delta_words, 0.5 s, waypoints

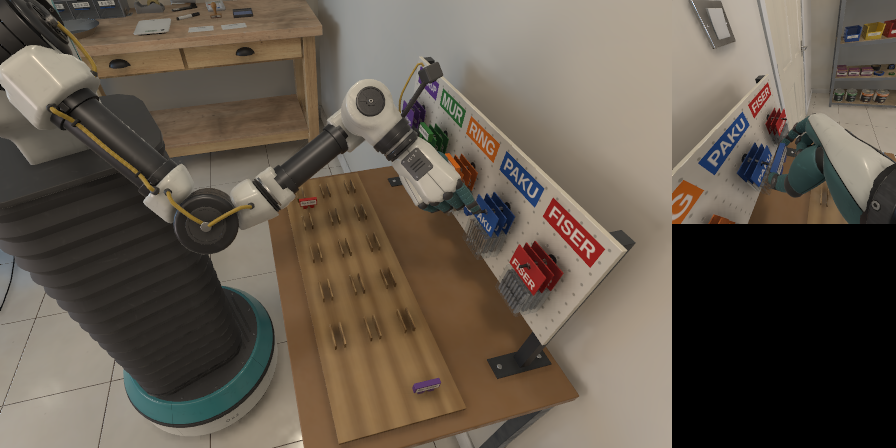R 214 402 456, 69 71 17, 24 0 -97, 29, tips 15 16 124, 16 75 125, 6 45 63, -10 43 56, -22 41 51. Base. Camera 716, -1 71 70, 100 1 0

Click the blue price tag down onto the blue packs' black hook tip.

R right 33 down 7 away 8 tipaway 0 close 15t503523496i502477494m500500500r500500500l500500500 B500500500
